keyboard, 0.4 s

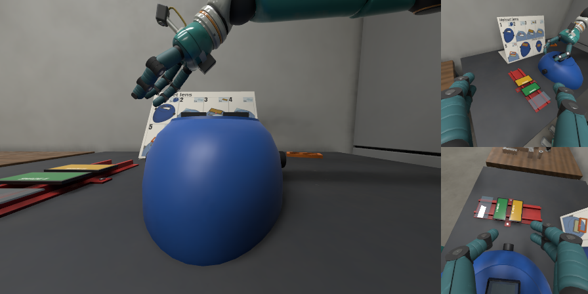R -134 -74 285, -72 70 0, -11 -12 99, 53, tips 0 -36 145, 12 34 147, -12 35 147. L -451 -176 157, 50 45 74, 84 -2 -55, 126, tips 0 75 145, 12 -74 147, -12 -74 147. Base. Head -10 5. Camera 89, 0 9 100, 100 0 0

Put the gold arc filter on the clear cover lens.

R> a87 f34 w7 x1
